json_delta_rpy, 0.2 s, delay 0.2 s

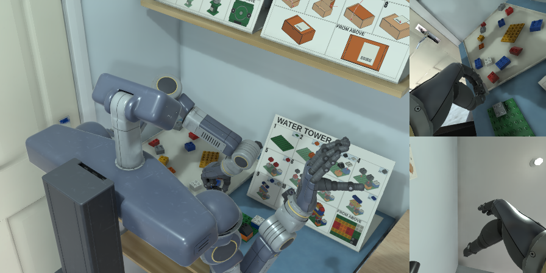R 294 -415 529, 53 -74 41, -13 41 90, 96, tips 15 -12 123, 21 106 124, 4 106 125, -13 107 122, -28 104 102. L 432 58 102, 0 0 -100, 1 -100 0, 25, tips 15 -26 124, 24 -67 125, 6 -67 125, -10 -43 56, -22 -42 51. Base. Camera -584 -744 1229, 62 53 -58, 65 -76 1

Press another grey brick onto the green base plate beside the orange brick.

{"right": {"position": {"x": 0.1, "y": -0.4, "z": -0.1}}, "left": {"position": {"x": 1.1, "y": -41.5, "z": -9.8}, "rotation": {"roll": 0.3, "pitch": 0.2, "yaw": -0.9}, "grip": 0.11}}
